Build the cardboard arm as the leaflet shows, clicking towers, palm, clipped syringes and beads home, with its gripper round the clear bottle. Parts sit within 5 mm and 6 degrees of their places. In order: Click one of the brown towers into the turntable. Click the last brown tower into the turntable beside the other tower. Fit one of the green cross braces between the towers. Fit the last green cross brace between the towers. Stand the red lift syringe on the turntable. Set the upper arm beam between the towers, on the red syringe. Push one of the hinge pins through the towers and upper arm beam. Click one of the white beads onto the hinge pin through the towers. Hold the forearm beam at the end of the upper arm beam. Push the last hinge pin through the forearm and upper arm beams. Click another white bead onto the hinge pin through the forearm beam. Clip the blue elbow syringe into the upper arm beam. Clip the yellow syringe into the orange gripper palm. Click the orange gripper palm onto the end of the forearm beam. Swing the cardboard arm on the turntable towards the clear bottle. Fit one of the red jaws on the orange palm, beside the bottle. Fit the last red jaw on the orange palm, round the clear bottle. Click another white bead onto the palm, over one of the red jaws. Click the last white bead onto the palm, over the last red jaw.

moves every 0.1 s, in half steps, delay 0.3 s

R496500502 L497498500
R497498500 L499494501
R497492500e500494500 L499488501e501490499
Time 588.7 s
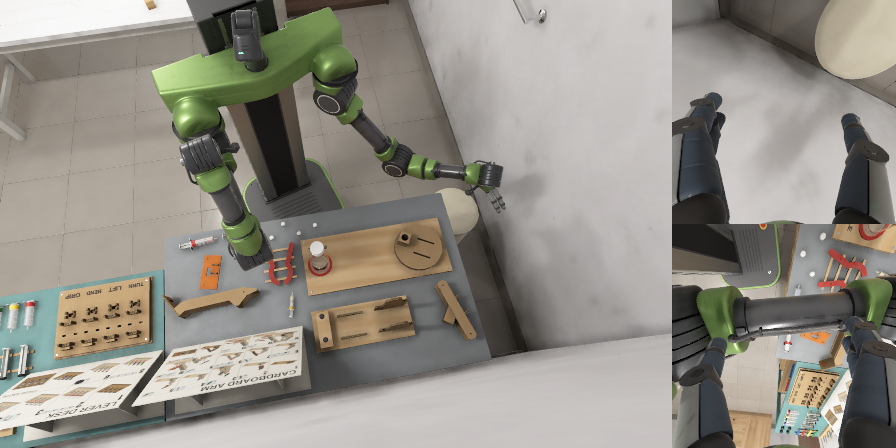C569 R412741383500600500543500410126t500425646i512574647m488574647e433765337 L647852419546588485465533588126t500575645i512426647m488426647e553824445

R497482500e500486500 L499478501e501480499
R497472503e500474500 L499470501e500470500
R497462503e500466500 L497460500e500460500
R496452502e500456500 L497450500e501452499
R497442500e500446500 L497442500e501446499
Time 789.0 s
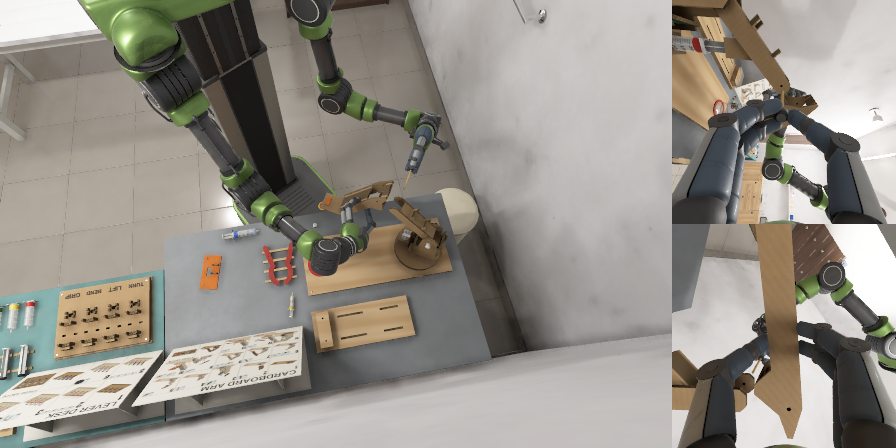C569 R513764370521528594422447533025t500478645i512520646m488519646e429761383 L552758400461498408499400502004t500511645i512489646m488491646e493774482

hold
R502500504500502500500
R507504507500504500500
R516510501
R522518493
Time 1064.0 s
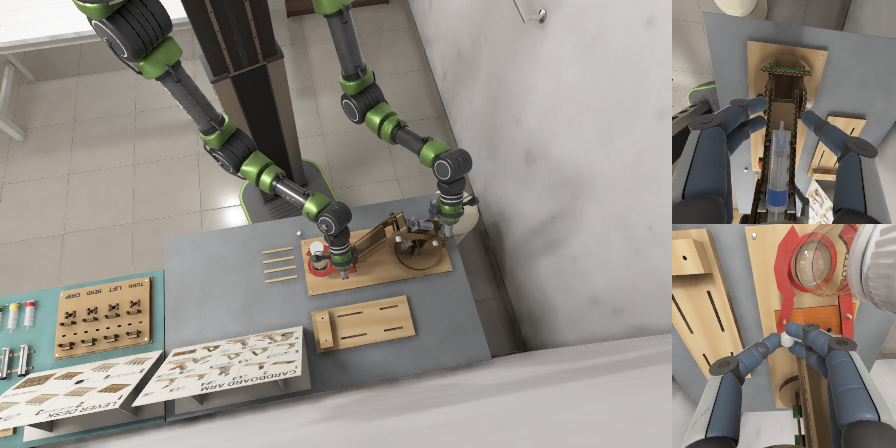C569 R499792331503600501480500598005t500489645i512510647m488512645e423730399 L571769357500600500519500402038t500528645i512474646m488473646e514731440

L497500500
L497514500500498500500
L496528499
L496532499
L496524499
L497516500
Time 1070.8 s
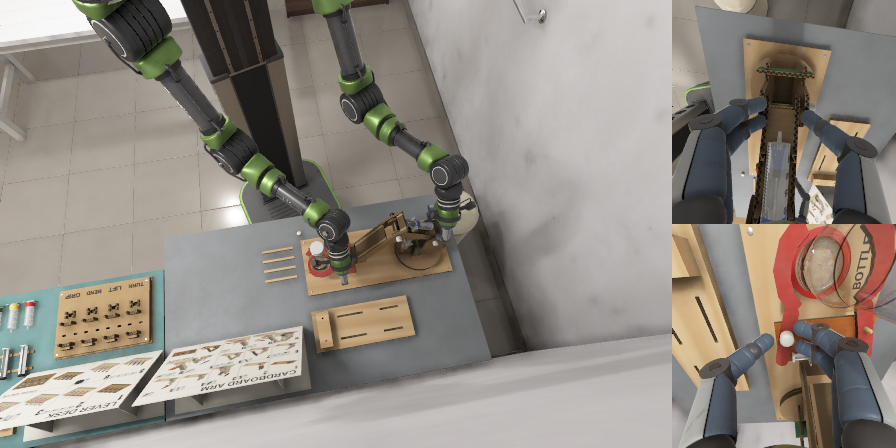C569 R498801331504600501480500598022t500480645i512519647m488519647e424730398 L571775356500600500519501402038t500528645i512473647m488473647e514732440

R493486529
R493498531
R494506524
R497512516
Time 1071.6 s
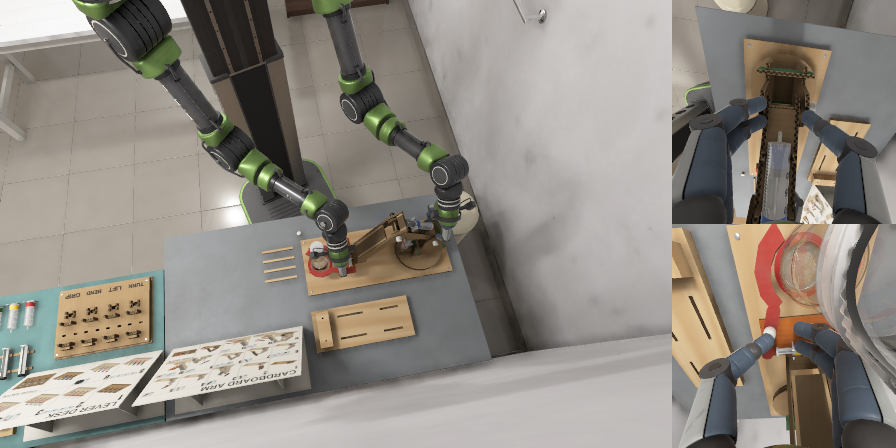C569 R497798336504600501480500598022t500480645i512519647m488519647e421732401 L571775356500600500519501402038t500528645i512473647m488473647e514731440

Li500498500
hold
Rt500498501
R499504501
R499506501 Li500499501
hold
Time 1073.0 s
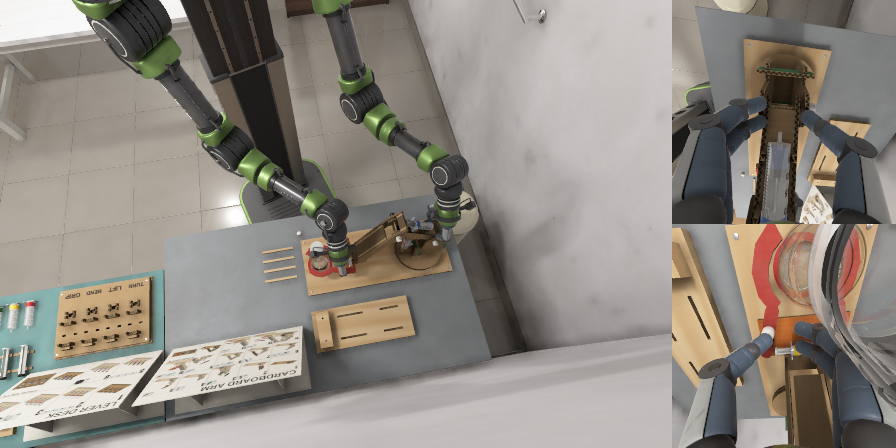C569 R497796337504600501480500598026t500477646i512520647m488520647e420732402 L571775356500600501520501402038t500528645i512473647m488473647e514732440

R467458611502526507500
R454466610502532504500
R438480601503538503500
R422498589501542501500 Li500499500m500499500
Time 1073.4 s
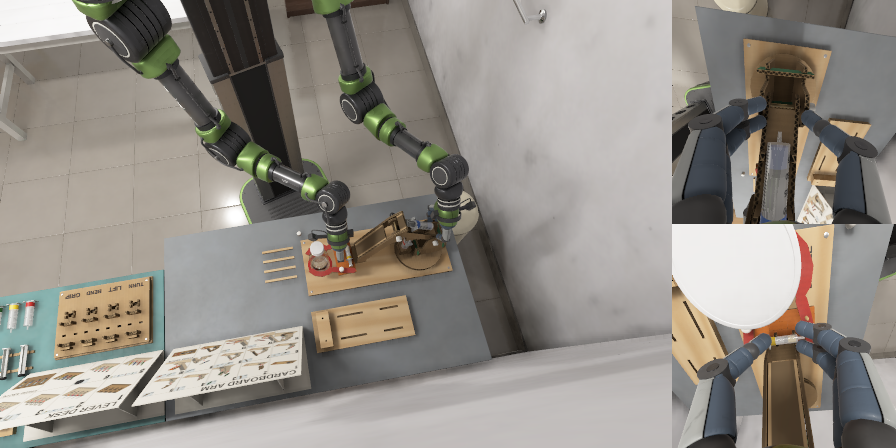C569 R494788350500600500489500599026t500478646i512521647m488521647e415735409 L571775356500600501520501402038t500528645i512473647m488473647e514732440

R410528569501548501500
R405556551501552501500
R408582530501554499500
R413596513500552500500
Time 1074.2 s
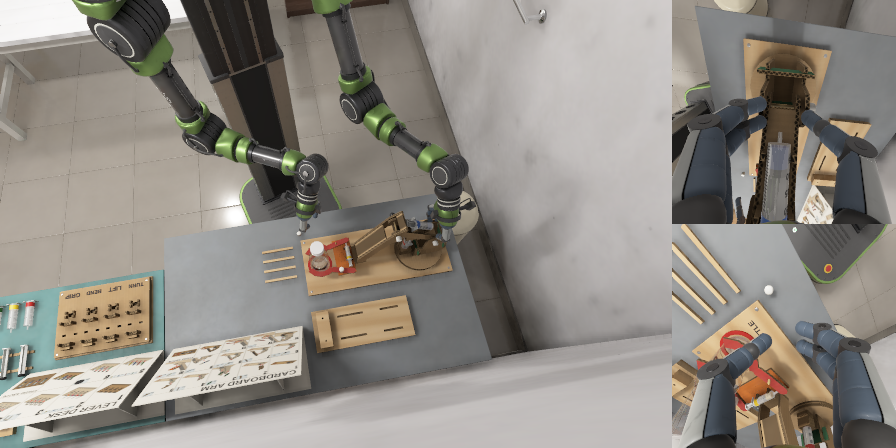C569 R469799372500600502541498591026t500478645i512521647m488521647e395739420 L571775356500600500520501402038t500528645i512473646m488473646e514731440

Lm500499501
R497502500
hold
hold
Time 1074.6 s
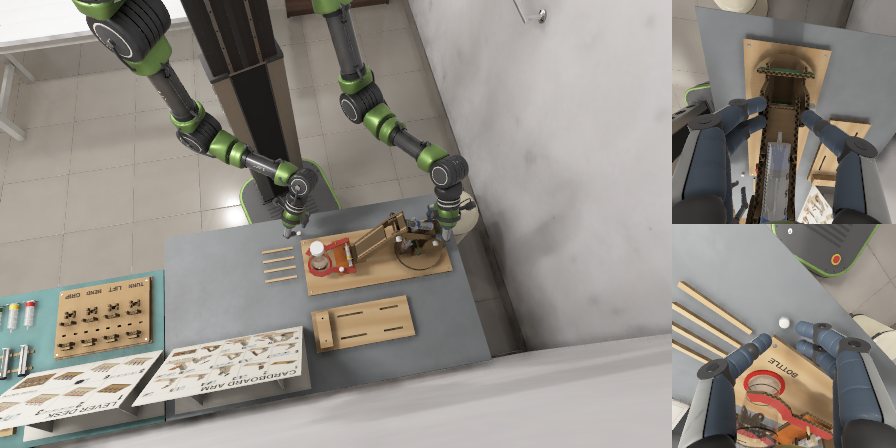C569 R460810370500600500558500582026t500478645i512521647m488521647e393739421 L571775356500600501520501402038t500528645i512473646m488473646e514731440

hold
R500522500501500499500
R501542499
R500552500
R500548500
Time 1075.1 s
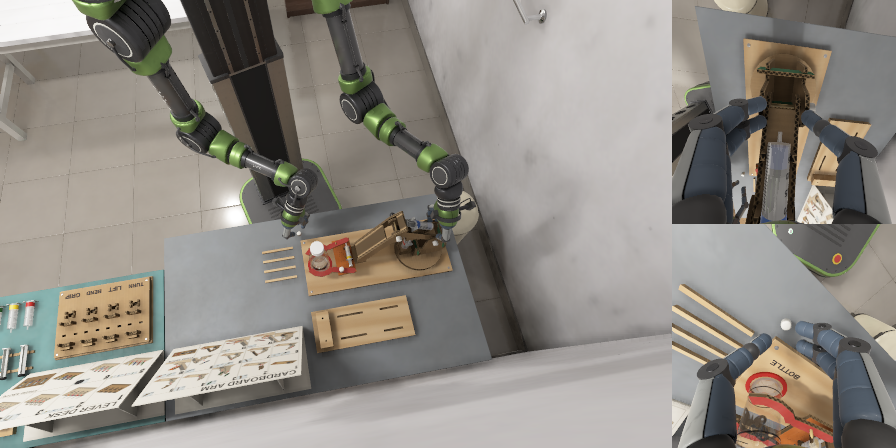C569 R460810370500600500558501582026t500478645i512521647m488521647e393739421 L571775356500600501520501402038t500528645i512473647m488473647e514731440

R500538500
R500528500
R500516500
R499508501
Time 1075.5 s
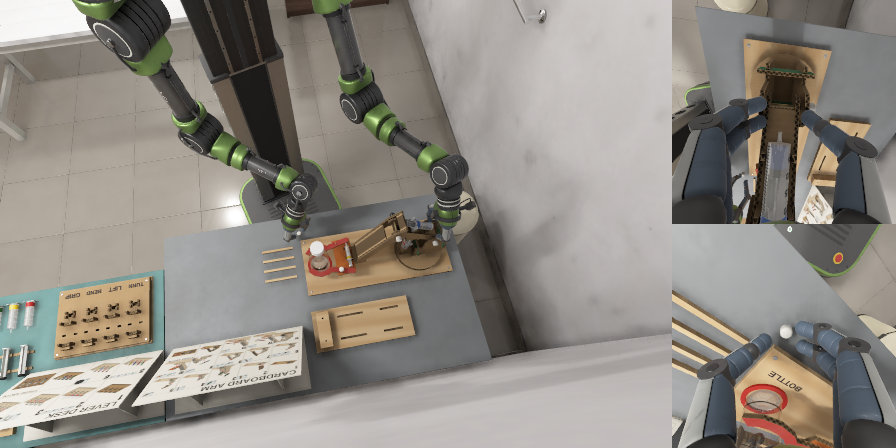C569 R460819370500600500558500582026t500478645i512521647m488521647e395739420 L571775356500600501520501402038t500528645i512473647m488473647e514731440

hold
hold
hold
hold
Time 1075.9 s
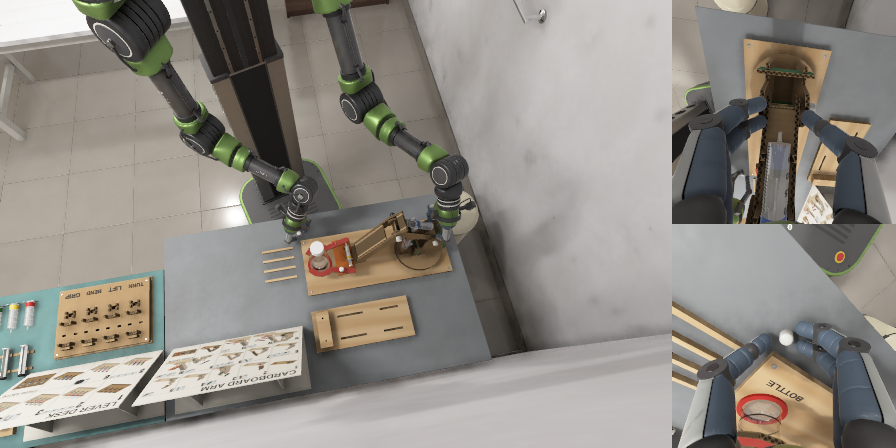C569 R460821370500600500558500581026t500478645i512521647m488521647e396739419 L571775356500600501520501402038t500528645i512473647m488473647e514731440

hold
Rt500505500i500495500m500495500
hold
Rt500505500i500494500m500495500
Rt500505500i500494500m500495500
Rt500505500i500494500m500495500 Lm500498500
Rt500505500i500494500m500495500
Rt500505500i500494500m500495500
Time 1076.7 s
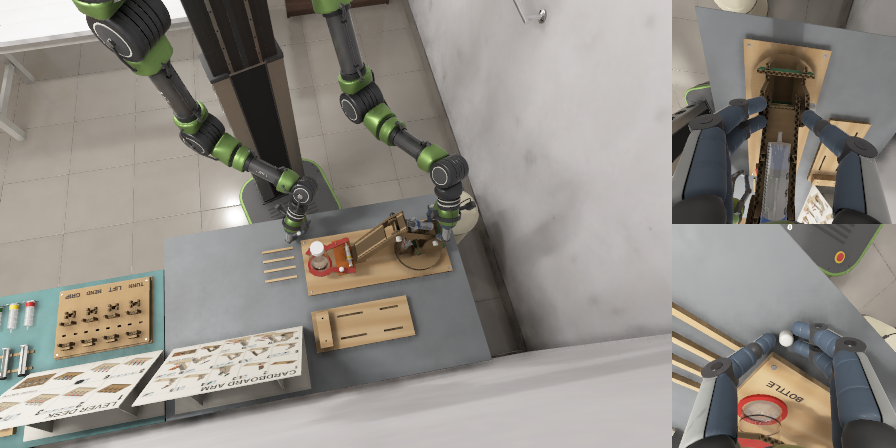C569 R460821370500600500558500582016t500483645i512516647m488516647e396739419 L571775356500600501520501402038t500528645i512473647m488473647e514731440

Rt500500499i500499500m500494500
Rt500502499i500497499m500498499 Lm500499501
Rt500506498i500495498m500496498
Rt500510496i500493497m500494497
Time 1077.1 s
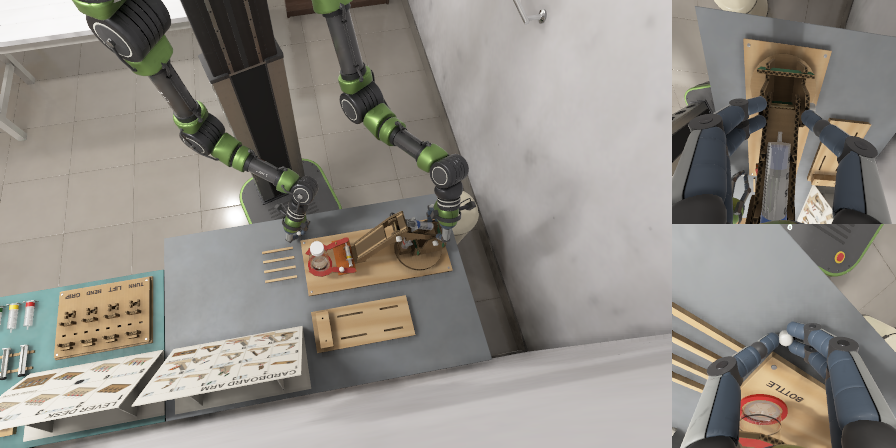C569 R460821370500600500558500581008t500487646i512511648m488511647e396739419 L571775356500600501520501402038t500528645i512473647m488472646e514731440

Rt500511496i500492497m500493497
hold
Ri500492497
Rt500508497m500492497 Lm500500501
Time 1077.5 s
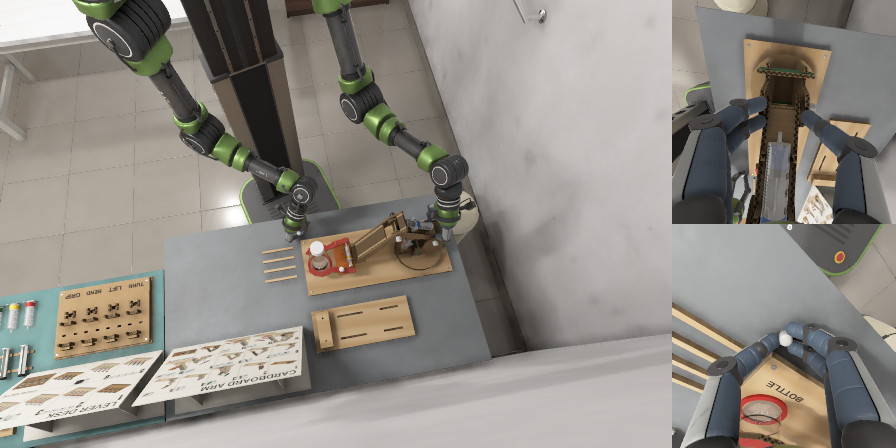C569 R460821370500600500558500582006t500488645i512510647m488510647e396739419 L571775356500600501520501402038t500528645i512473647m488472647e514731440

hold
hold
R504472498500498500500
R517444499501492499500
R550420499501478496500 Lm500501500
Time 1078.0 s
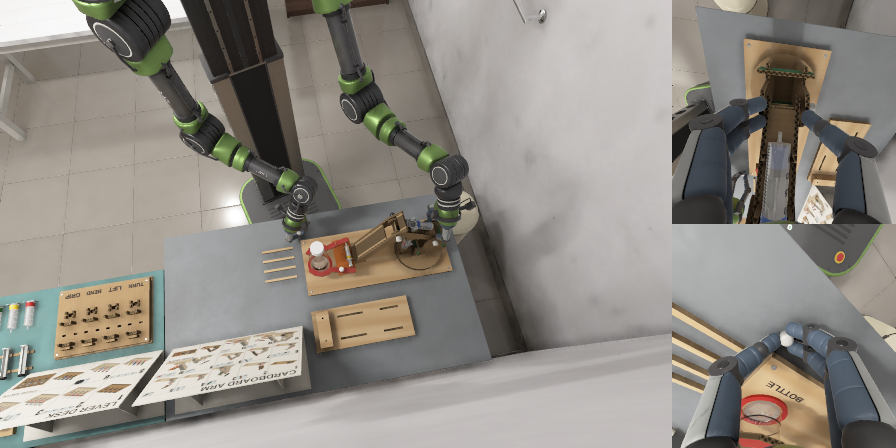C569 R460821370500600500558500582005t500489645i512510647m488510647e396739419 L571775356500600501520501402038t500528645i512473647m488473647e514731440

R582414499501462493500
R607414495499450489500
R618418489498446487500
R615422475497446489500
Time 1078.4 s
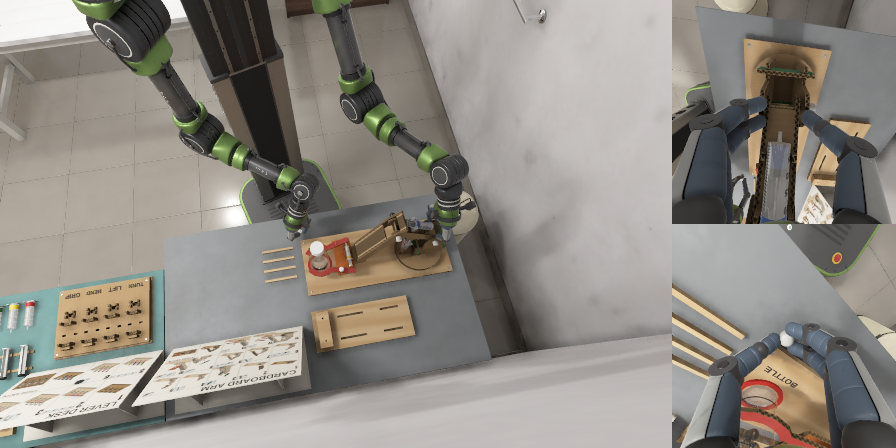C569 R465812370501600501552498586005t500489645i512510647m488510647e397739419 L571775356500600501519501402038t500528645i512473647m488473647e514731440

R604428454495452493500
R579440428496460502500
R554454411497470506500
R526472429499482507500
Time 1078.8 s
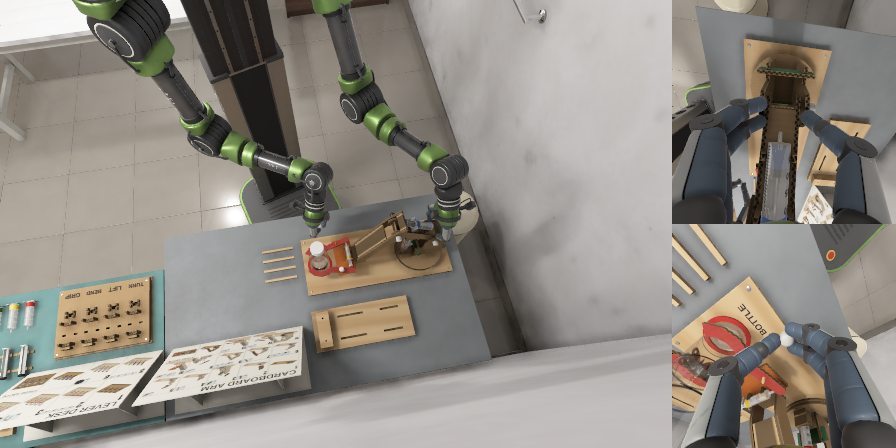C569 R484799367507600501523497597004t500489645i512510647m488510647e406738416 L571775357500600501520501402038t500528645i512473647m488473647e514731440

R509486460
Lm500501500
hold
R499498501499500499500
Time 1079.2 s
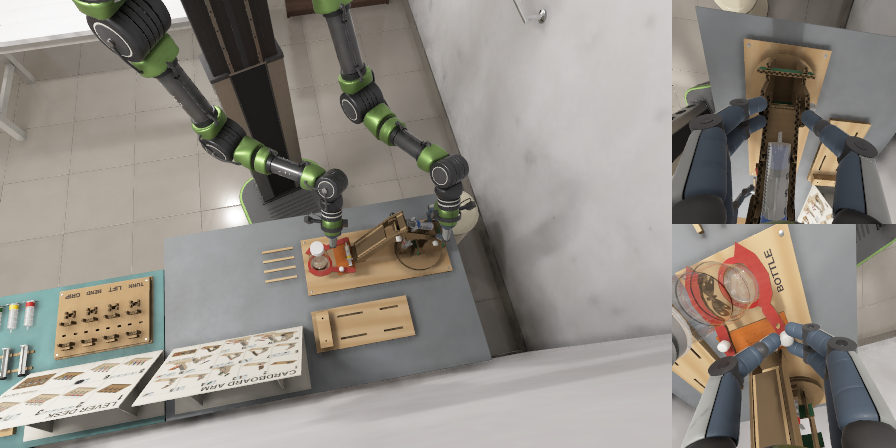C569 R493792354504600501506498600004t500489645i512510647m488510647e415735410 L571775356500600501520501402038t500528645i512473647m488472647e514731440

Li500499500
hold
Lm500501500
hold
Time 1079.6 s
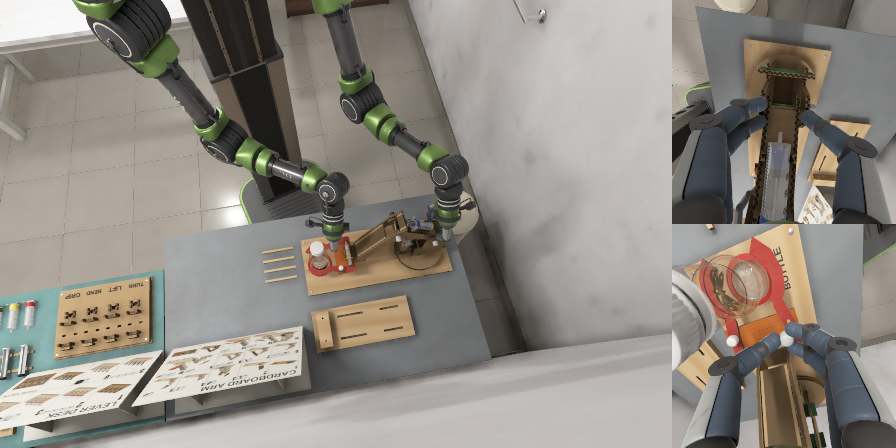C569 R494791353504600501506499600004t500489645i512510647m488510647e415735410 L571775357500600501519501402038t500528645i512474647m488473647e514731440

hold
R497516503 Lm500501500
R497532506
R496540507
R497534506 Li500498500
R499522504
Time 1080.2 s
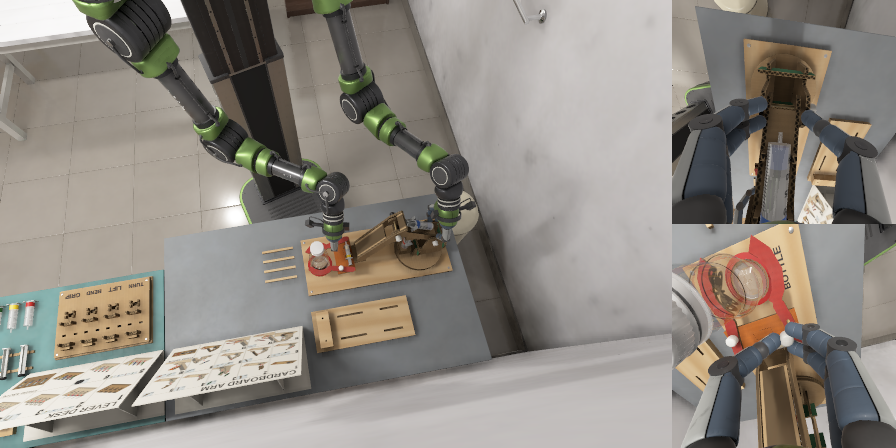C569 R494793354504600501506499600004t500489645i512510647m488510647e415735410 L571775357500600501519501402038t500528645i512473646m488473646e514731440

hold
Li500498501
hold
hold
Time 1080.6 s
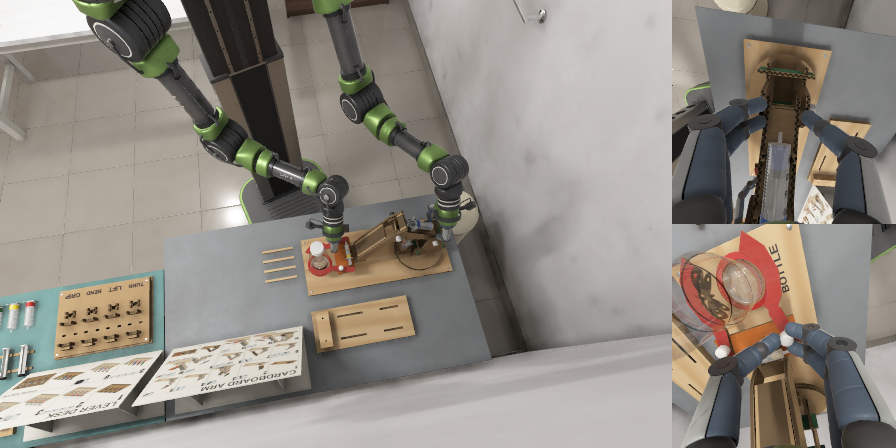C569 R494798355504600501506499600004t500489645i512510647m488510647e415735410 L571775357500600501519501402038t500528645i512473646m488473646e514732440

hold
Lm500502501
hold
Li500498501
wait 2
R497502500
R499506499
R499510499
R499510499
hold
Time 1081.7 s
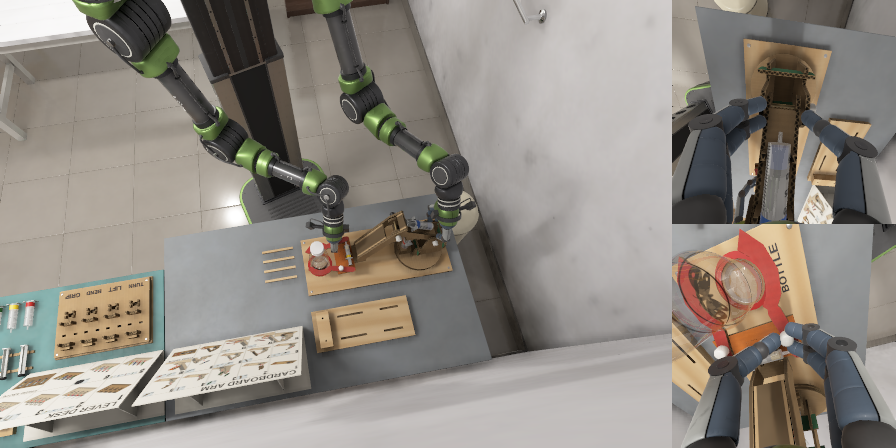C569 R494798355504600501506499600004t500489645i512510647m488510647e415735410 L571775357500600501519501402038t500528645i512473647m488473647e514731440

hold
Lm500502500
hold
hold
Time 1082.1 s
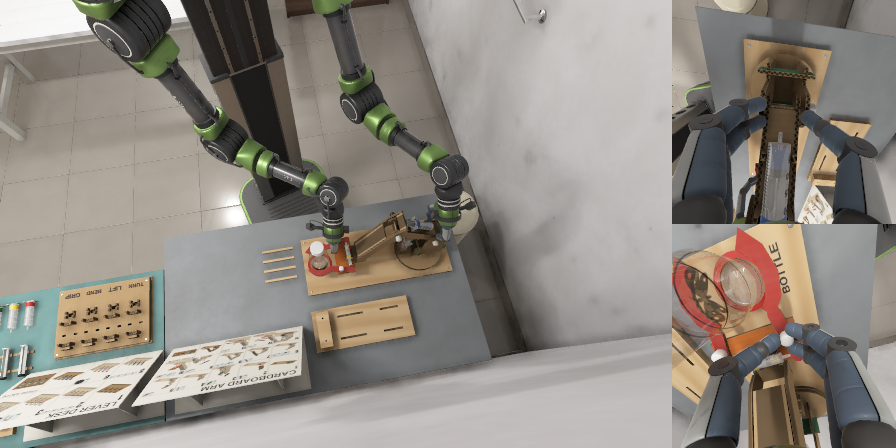C569 R493800354504600501506499600004t500489645i512510647m488510647e415735410 L571775357500600501519501402038t500528645i512473647m488473647e514731440

hold
Li500499501
hold
hold
R499504501
R499508501t500507497m500491496
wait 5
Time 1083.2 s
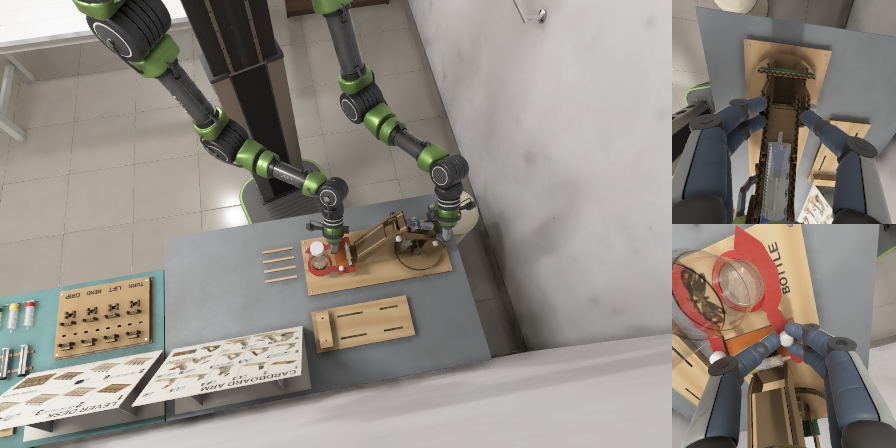C569 R493801354504600501506499600005t500488645i512509647m488510646e415735410 L571775357500600501519501402038t500528645i512473647m488473647e514731440

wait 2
Rt500504499i500496499m500496499
Rt500501500i500499500m500499500
Rt500499500i500502500m500501500 Li500498500
Rt500497500i500503500m500503500 Lm500502499
Rt500496499i500504499m500504499
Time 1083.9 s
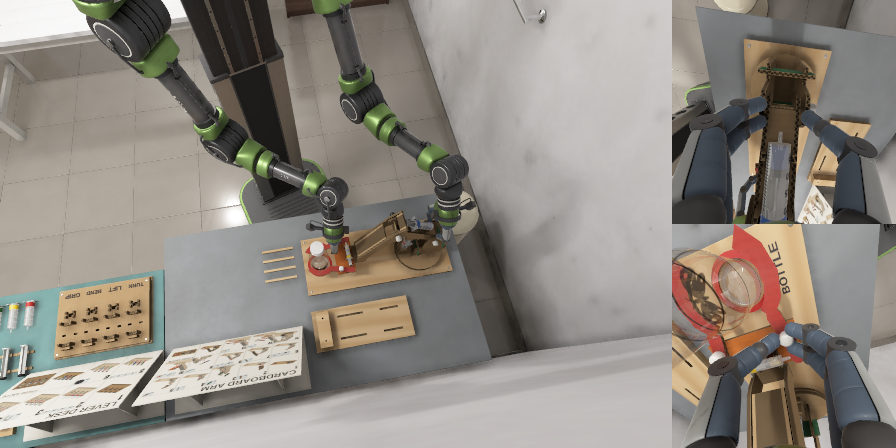C569 R493801354504600501506499600006t500487645i512510647m488510647e415735410 L571775357500600501519501402038t500528645i512473647m488473647e514731440

Rt500493500i500508500m500508500
Rt500495500i500507500
Li500499501m500501500
Ri500502500
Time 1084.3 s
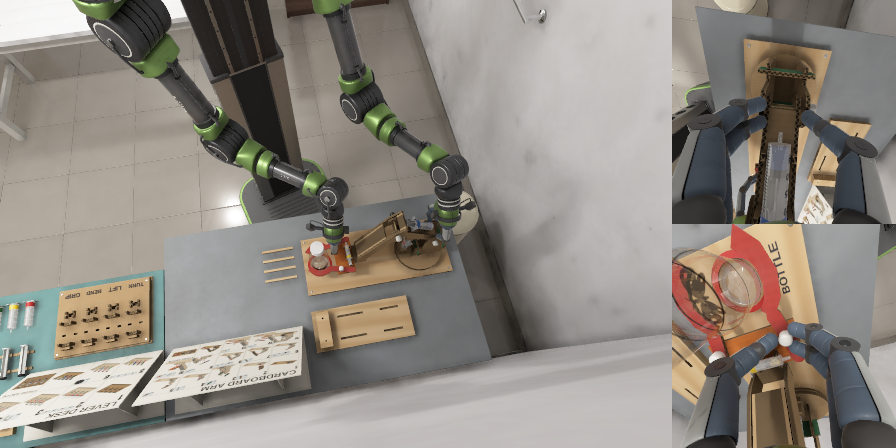C569 R493801354504600501506499600015t500483645i512514647m488514646e415735410 L571775357500600501519501402038t500528645i512473646m488473646e514732440

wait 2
Lm500501501
hold
Lm500500501
R497492500 Li500499501
R497478500
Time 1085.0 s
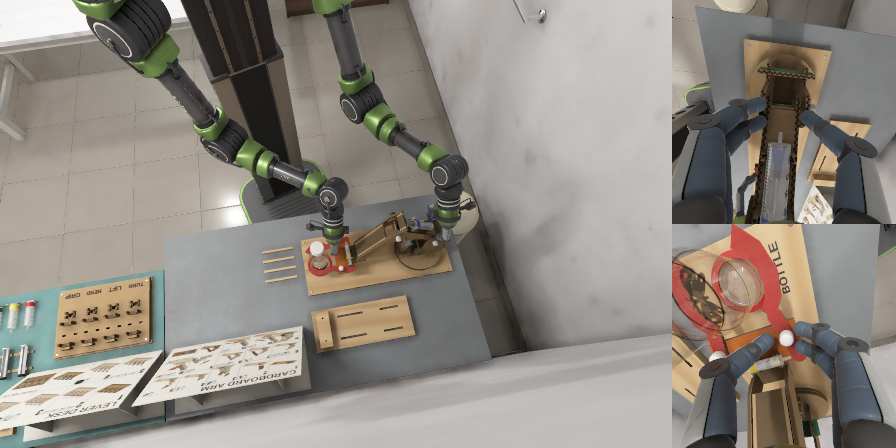C569 R493801354504600501506499600022t500480645i512519647m488519647e415735410 L571775357500600501519501402038t500528645i512473646m488474646e514732440

R499472507
R499474518
R500486530
R500498530
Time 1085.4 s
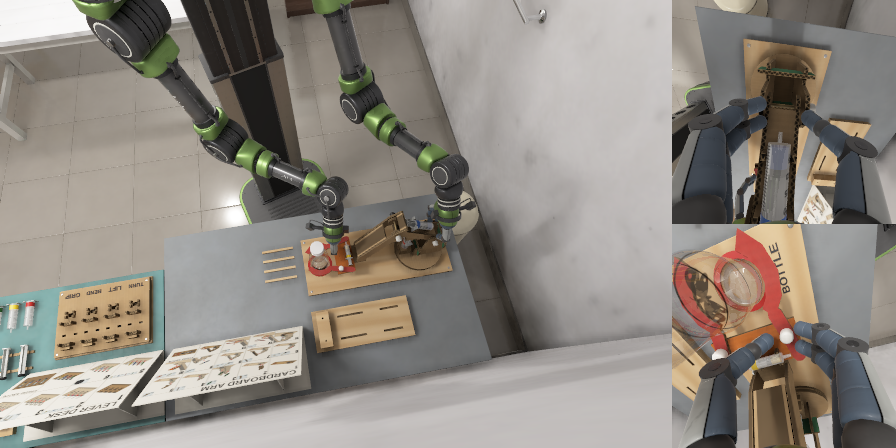C569 R493799354504600501506499600022t500480645i512519647m488519647e415735410 L571775356500600501519501402038t500528645i512473647m488473647e514731440

R500508524
R501512514 Lm500499500
R499512507
hold
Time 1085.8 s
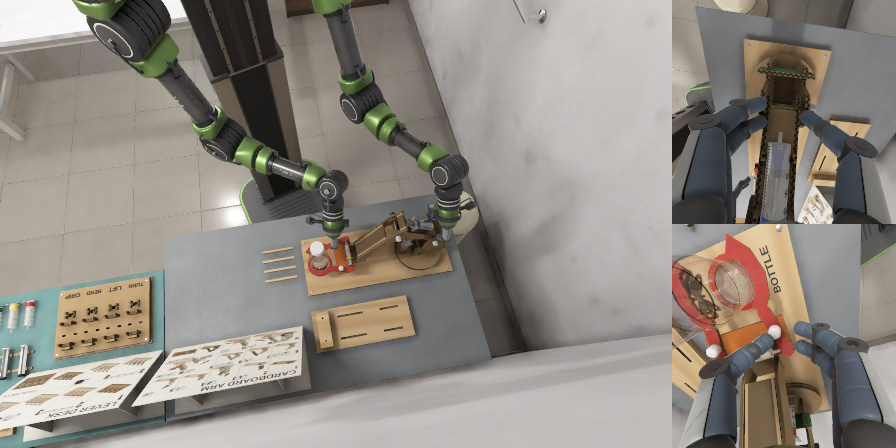C569 R494797359504600501506499600023t500480645i512519647m488519647e414736411 L571775357500600501519501402038t500528645i512473647m488474647e514731440

R499504501 Li500500501
hold
hold
hold
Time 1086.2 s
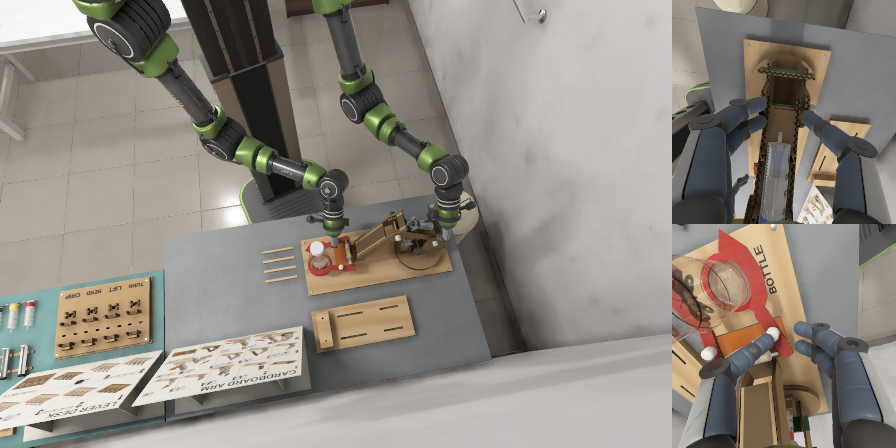C569 R494799360504600500506499600022t500480645i512519647m488519647e414736412 L571775356500600501519501402038t500528645i512473647m488473646e514731440

Rt500499501
hold
hold
R499502501
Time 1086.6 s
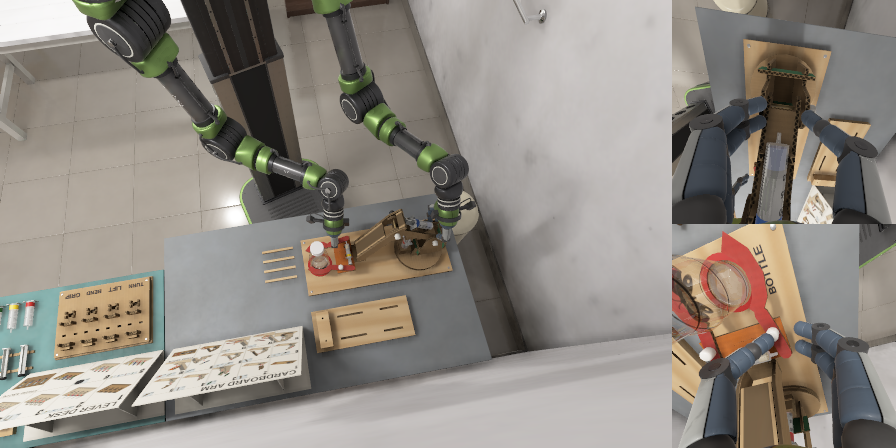C569 R494799360504600501506499600022t500480645i512519647m488519647e414736412 L571775357500600500519500402038t500528645i512473647m488473647e514732440

Lt500500501
hold
hold
hold
R497504500
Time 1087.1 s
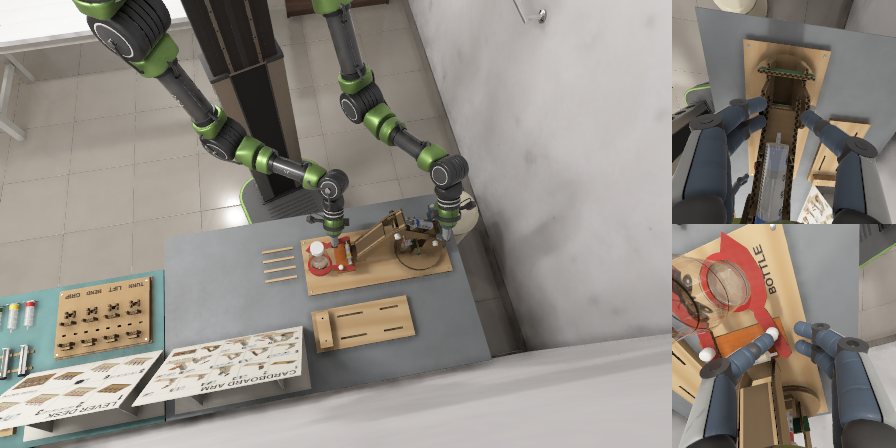C569 R494799360504600501506499600023t500480646i512519647m488519647e414736412 L571775356500600500519500402038t500528645i512473647m488473647e514732440

hold
hold
Lt500501500
Li500499500
hold
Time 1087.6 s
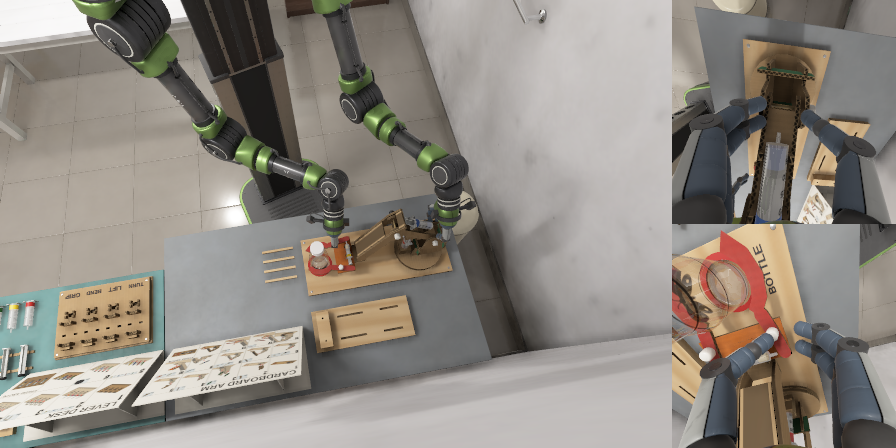C569 R494799360504600500506499600022t500480646i512519647m488519647e414736412 L571775356500600500519500402038t500528646i512473647m488473647e514732440

Lt500501500
Li500500499
R499504501
Lm500501500
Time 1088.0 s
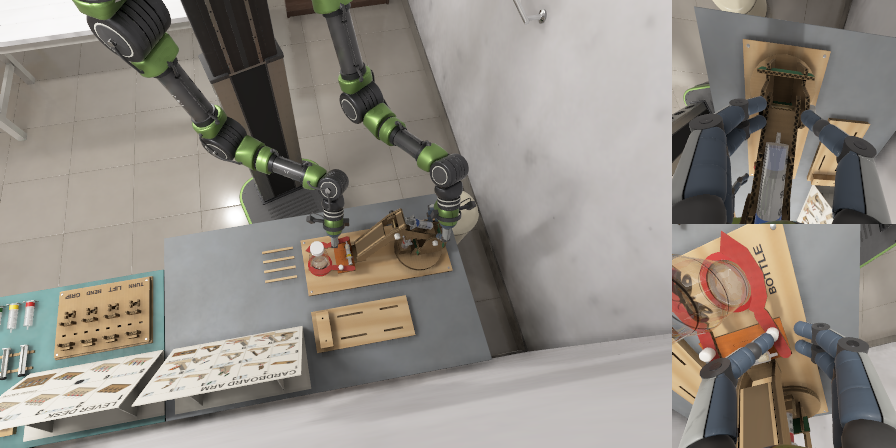C569 R494799360504600500506499600022t500480646i512519647m488519647e414736412 L571775356500600500519500402038t500528645i512473647m488473647e514732440

R499506501
Rt500499500
R497504500 Li500500501
hold
hold
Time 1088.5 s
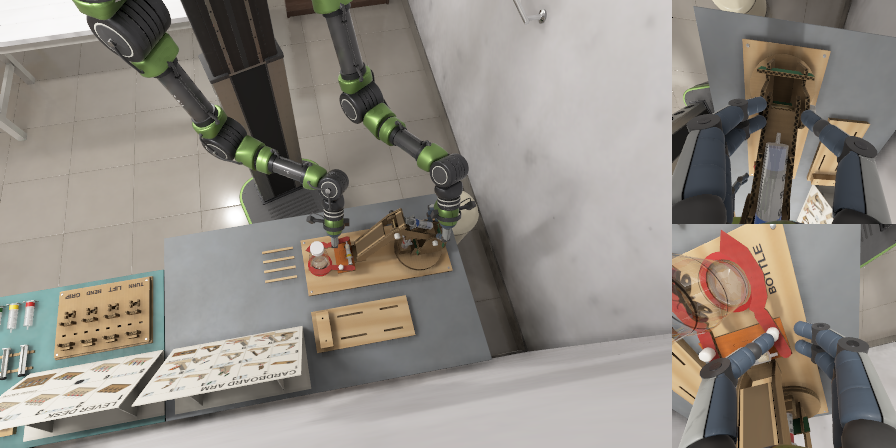C569 R494800360504600500506499600022t500480646i512519647m488519647e414736412 L571775356500600500519500402038t500528645i512473646m488473646e513732440

hold
R499504501
hold
hold
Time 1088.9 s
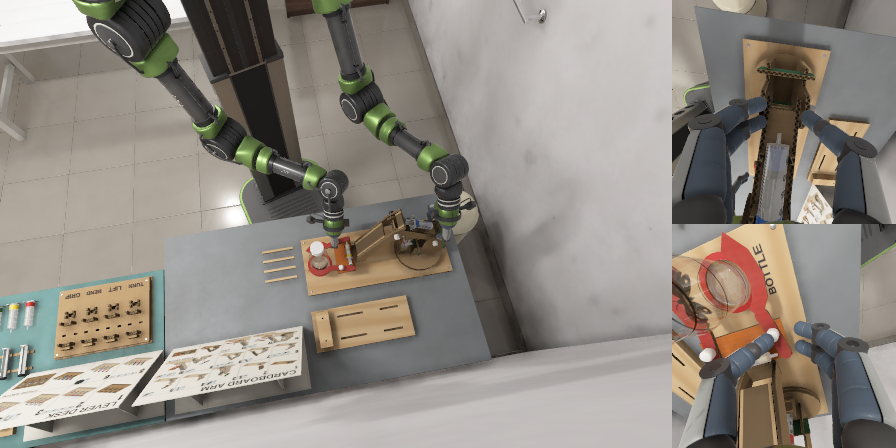C569 R494800360504600501506499600022t500480645i512519647m488519647e414736412 L571775356500600500519500402038t500528645i512473646m488473646e514732440

Lm500500501
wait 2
R497494500
R497484500
R497470500
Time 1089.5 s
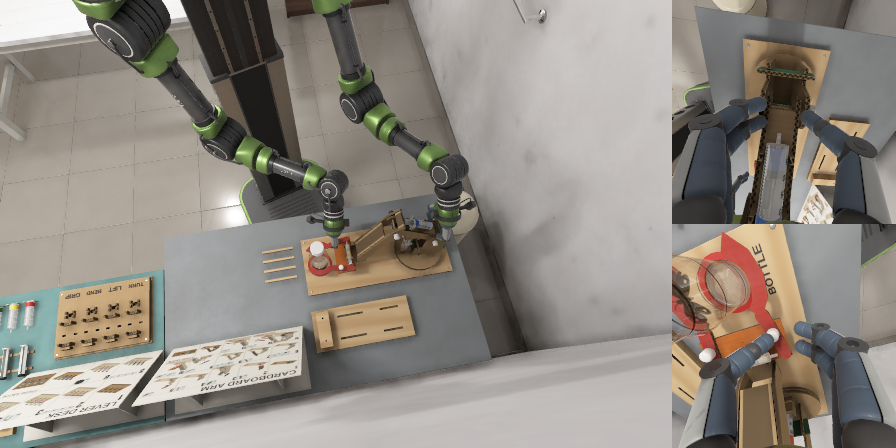C569 R494800360504600500506499600022t500480645i512519647m488519647e414736412 L571775356500600500519500402038t500528645i512473647m488473647e514732440

R497462500
R497468500
hold
hold
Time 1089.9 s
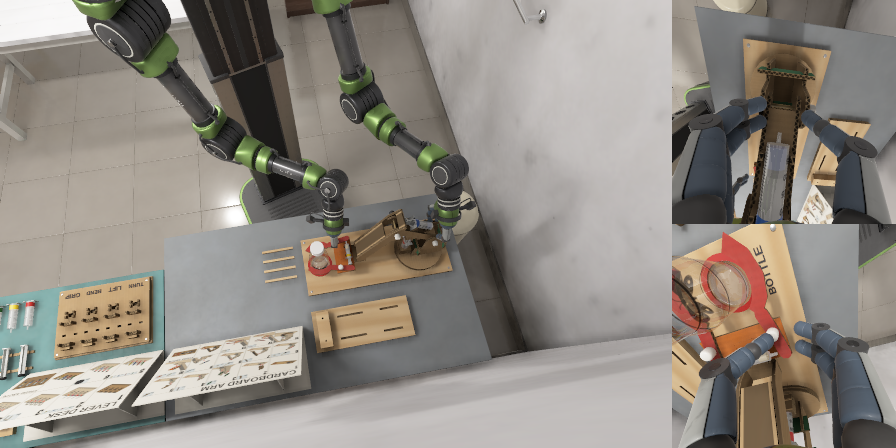C569 R494797360504600501506499600023t500480645i512519647m488519647e413736412 L571775356500600500519500402038t500529646i512473647m488473647e514732440

hold
R500498500t500501500
hold
Lt500499500m500499500
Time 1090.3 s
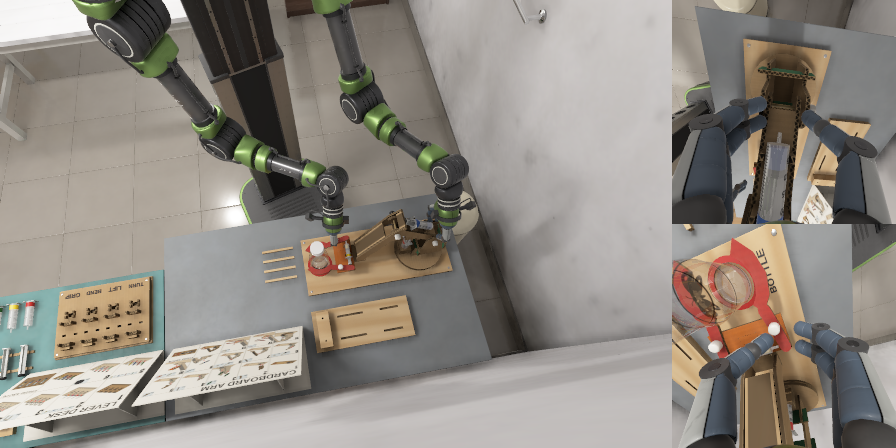C569 R493794360504600501506499600023t500480646i512519647m488519647e413736412 L571775356500600500519501402038t500529646i512473647m488473647e514731440

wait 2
R499512507
R501524514
R499528513
R499522507
R497512503
R499506501
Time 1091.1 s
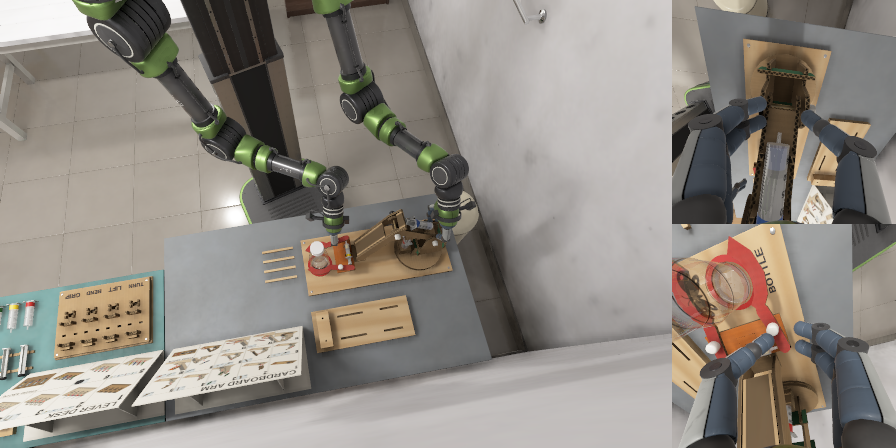C569 R494797361504600501506499600022t500480646i512519647m488519647e413736412 L571775356500600500519500402038t500528646i512473647m488473647e514732440

Rt500499500
hold
Lt500501500i500501500
hold
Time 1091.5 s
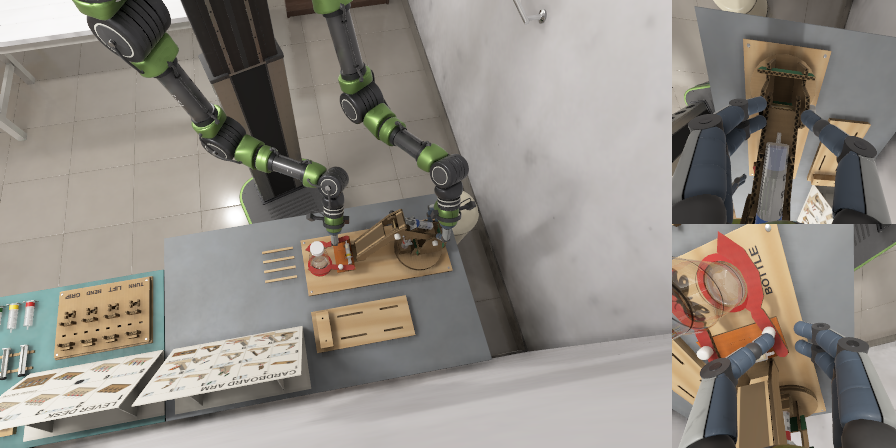C569 R494799361504600501506499600022t500481645i512519647m488519647e413736412 L571775356500600500519500402038t500528645i512473647m488473647e514732440

hold
R497498500
R497494500
R497494503
